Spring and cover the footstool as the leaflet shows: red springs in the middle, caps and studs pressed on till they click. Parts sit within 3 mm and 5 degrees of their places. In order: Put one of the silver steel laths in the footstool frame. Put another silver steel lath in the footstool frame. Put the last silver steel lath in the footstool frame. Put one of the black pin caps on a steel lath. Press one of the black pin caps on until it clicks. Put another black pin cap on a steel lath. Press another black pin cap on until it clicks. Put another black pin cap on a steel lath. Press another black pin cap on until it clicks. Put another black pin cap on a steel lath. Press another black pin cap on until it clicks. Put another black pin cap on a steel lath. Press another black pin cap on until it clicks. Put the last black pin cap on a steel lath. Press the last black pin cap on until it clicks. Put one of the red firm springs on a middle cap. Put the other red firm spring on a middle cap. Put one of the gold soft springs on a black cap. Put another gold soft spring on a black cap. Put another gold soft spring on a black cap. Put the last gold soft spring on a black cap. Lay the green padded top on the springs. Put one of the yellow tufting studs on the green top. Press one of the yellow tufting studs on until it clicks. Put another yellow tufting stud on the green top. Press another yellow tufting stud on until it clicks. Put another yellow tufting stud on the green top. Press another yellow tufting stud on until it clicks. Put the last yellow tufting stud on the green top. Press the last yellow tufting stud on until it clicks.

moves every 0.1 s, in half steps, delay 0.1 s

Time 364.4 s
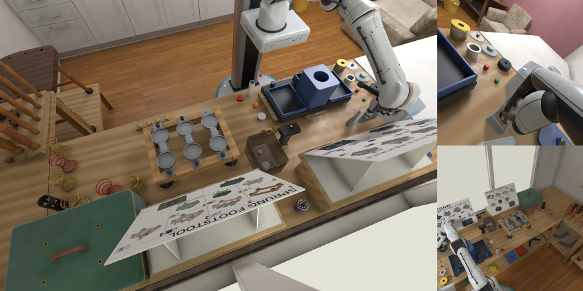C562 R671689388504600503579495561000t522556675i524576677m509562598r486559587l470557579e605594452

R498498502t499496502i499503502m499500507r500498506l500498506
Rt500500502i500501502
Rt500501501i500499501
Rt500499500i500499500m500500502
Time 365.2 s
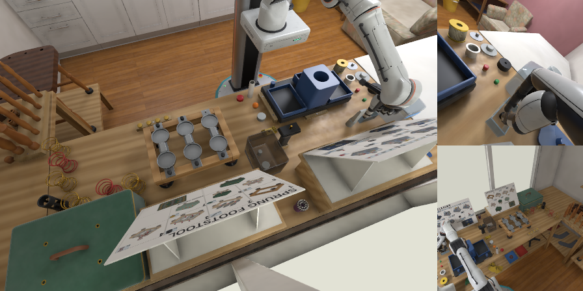C562 R671688389501600501581499559000t521554677i523578678m509562605r486557593l470555585e605591453

hold
hold
hold
R498502500505500493500
R498504498510500488500
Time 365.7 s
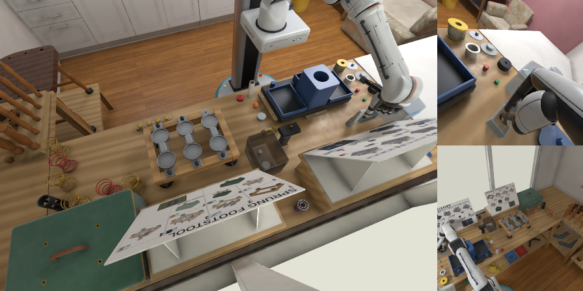C562 R671688390500600500581500559000t521554677i523579678m509562605r486557593l470555585e605590454

R496508497508500491500
R498508502
hold
hold
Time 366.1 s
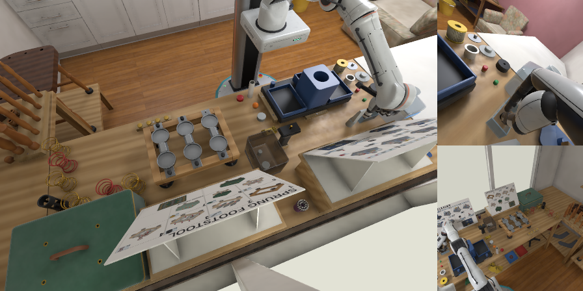C562 R671689389506600505581492559000t521554676i523579678m509562606r486557593l470555585e604594451

hold
R496504501
R494502499t501499500
R492502499
R490502498
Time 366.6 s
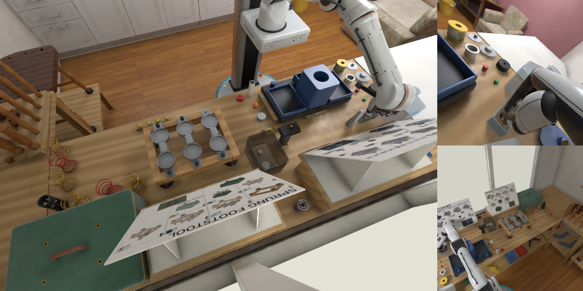C562 R671690389506600505581492559000t521555676i523579678m509562605r486557593l470555585e604594451

Rt501497501
hold
Rt500498501
hold
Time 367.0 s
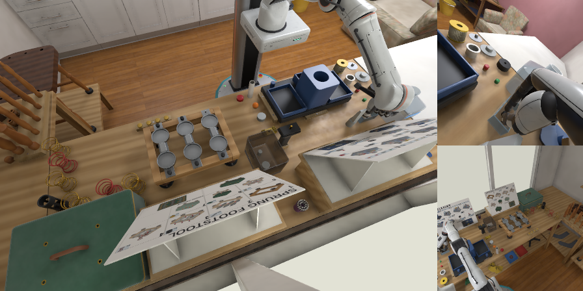C562 R670690388506600505581492559000t522553677i523580679m509562605r486557593l470555585e604595451

hold
Ri499499499
Rt500498500i499502499
R500498502t500496500i499504499
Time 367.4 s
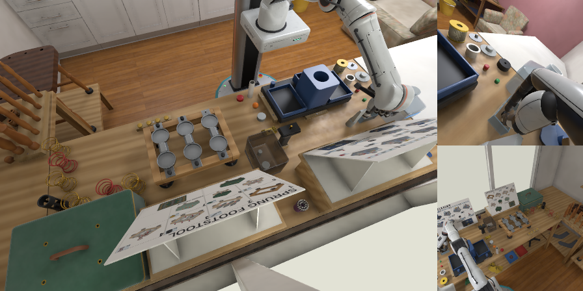C562 R670690388506600505581492559000t522552677i523580678m509562606r486557593l470555585e604595451

R502498502498500500500t500496500i499504500
R502502502t500498500
R500504502t500501500i500501501
R498506502
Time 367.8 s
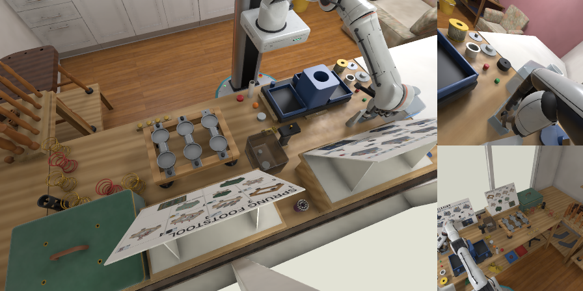C562 R670690389506600504581493559003t522548677i522583678m509562606r486557593l470555585e604594451

R496508501
R496510501t500499500
R496512501
hold
Rt500497500
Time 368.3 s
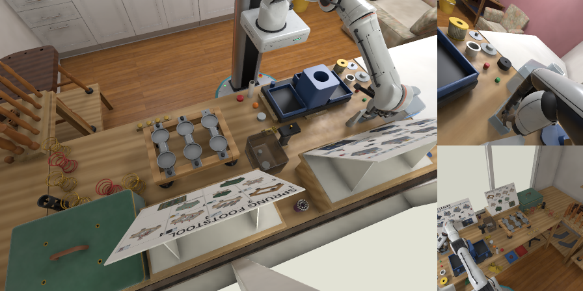C562 R671691389506600504581493559000t522552676i523584678m509562606r486557593l470555585e604595451

hold
Rt499496500
R496510501t499495501
hold
Rt499494501i499499499
